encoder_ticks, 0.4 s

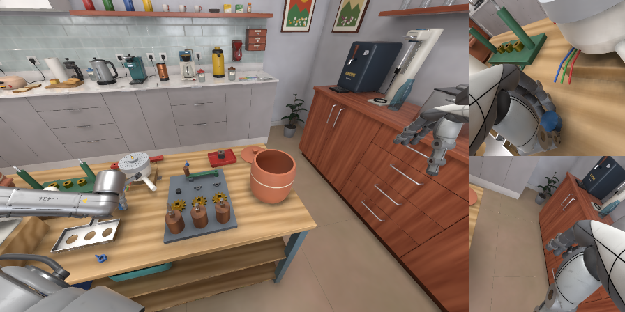R joints 66 76 -29 109 -103 94 -136, 567 -290 373, 0 0 -100, 100 0 0, 104, tips 9 -10 133, 25 112 135, 7 113 135, -11 113 131. L joints -3 98 -41 127 35 -74 137, 381 612 20, 0 0 -100, -17 -99 0, 28, tips 15 -27 134, 26 -71 135, 6 -72 135, -11 -44 72. Torso joints 678. Base. Head 18 38. Camera 136 27 609, 75 24 -62, 31 -95 0
2802,2918,1721,3289,875,3114,495,104,9,-10,133,25,112,135,7,113,135,-11,113,131,2008,3167,1579,3491,2442,1204,3610,28,15,-27,134,26,-71,135,6,-72,135,-11,-44,72,678,0,0,2048,2252,2481

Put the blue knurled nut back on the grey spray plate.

2802,2918,1721,3289,875,3114,495,104,9,-10,133,25,112,135,7,113,135,-11,113,131,2009,3171,1580,3494,2445,1204,3610,10,17,-46,129,25,-65,134,6,-63,133,-11,-44,69,678,0,0,2048,2252,2481
